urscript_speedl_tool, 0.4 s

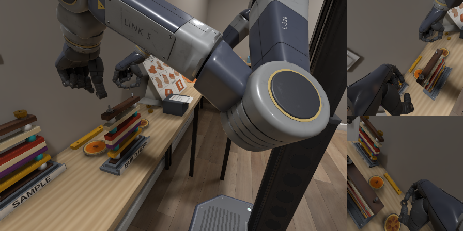R -165 211 642, 0 100 0, -100 0 0, 5, tips 17 33 106, 18 61 109, 6 44 64, -10 42 57, -22 42 52. L -183 152 400, 5 100 4, 70 -1 -71, 18, tips 17 -24 106, 17 -70 108, 6 -44 74, -10 -41 65, -21 -39 60. Base. Camera 412, 1 44 90, 100 -2 0

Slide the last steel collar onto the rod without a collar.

speedl(in_tool([0.120, -0.060, -0.050, 0.00, 0.00, 0.02]), a=5) # right
rq_move(255) # right
set_thumb([0.001, -0.003, 0.003]) # right
set_index([0.000, 0.000, 0.000]) # right
set_middle([0.000, 0.000, 0.000]) # right
set_ring([0.000, 0.000, 0.000]) # right
set_little([0.000, 0.000, 0.000]) # right
speedl(in_tool([0.000, 0.001, 0.000, 0.00, 0.00, 0.00]), a=5) # left
rq_move(207) # left
set_thumb([0.000, 0.000, 0.000]) # left
set_index([0.000, 0.000, 0.000]) # left
set_middle([0.000, 0.000, 0.000]) # left
set_ring([0.000, 0.000, 0.000]) # left
set_little([0.000, 0.000, 0.000]) # left
set_base([0.000, 0.000, 0.000])
